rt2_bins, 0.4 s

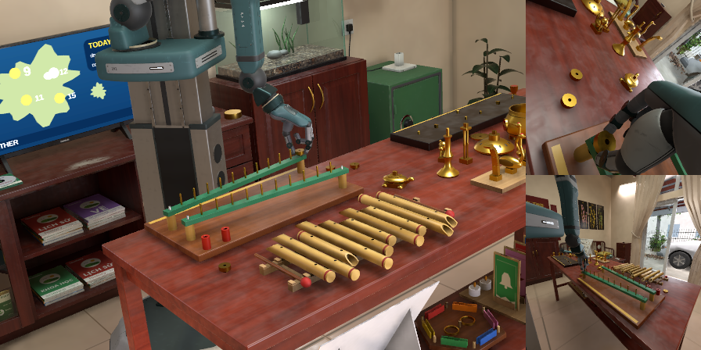R 40 453 871, 0 0 -100, -1 100 0, 11, tips 11 28 124, 18 63 125, 7 44 73. Base. Camera 1891 1069 1551, -87 -34 -36, -33 94 -10

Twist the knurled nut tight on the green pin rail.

0 128 128 128 128 128 128 206 127 115 130 126 141 131 128 128 128 128 128 128
